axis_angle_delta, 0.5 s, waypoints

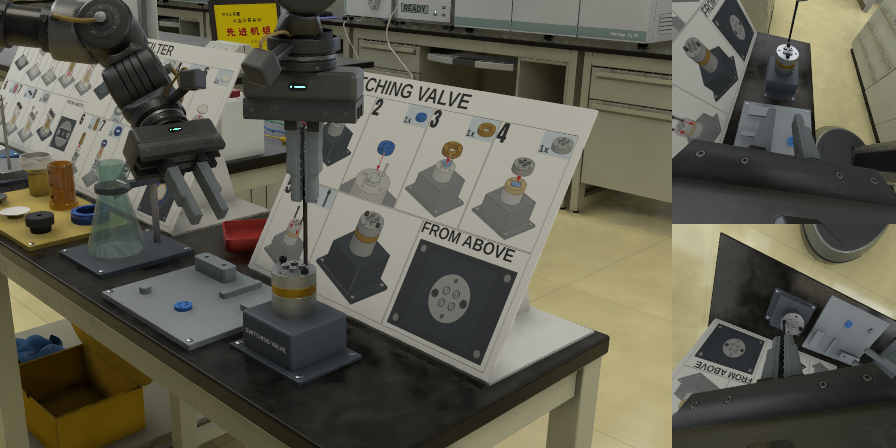R 601 -68 191, 0 0 -100, -72 69 0, 3. L 571 113 125, 7 -78 -62, -100 -9 0, 24. Base. Camera 194 -764 423, 51 80 -32, 84 -54 0

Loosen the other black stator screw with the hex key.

right position: -0.1 0.0 -0.2; rotation: 0.00 0.01 -1.00 35.7; gripper: 0.0
left position: -0.1 0.0 -0.1; rotation: 0.57 0.76 -0.31 0.1
base: 0.0 0.0 0.0
